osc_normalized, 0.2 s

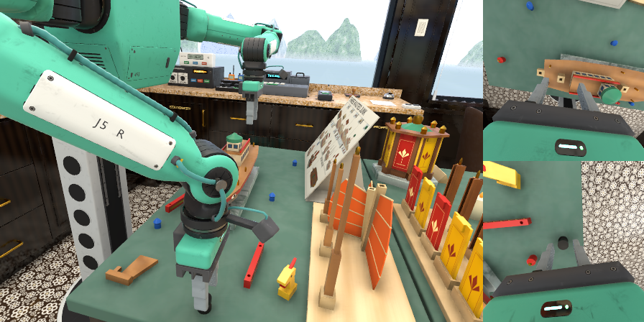R 462 -425 844, 1 0 -100, 4 -100 0, 39. L 402 141 999, 1 0 -100, 2 -100 0, 59. Base. Camera 586 -742 1200, -22 91 -36, 97 25 4

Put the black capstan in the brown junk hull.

[-0.009, 0.005, -0.083, -0.008, 0.011, 0.000, 0.30, 0.000, 0.000, 0.000, 0.000, 0.000, 0.000, -0.08, 0.000, 0.000, 0.000]
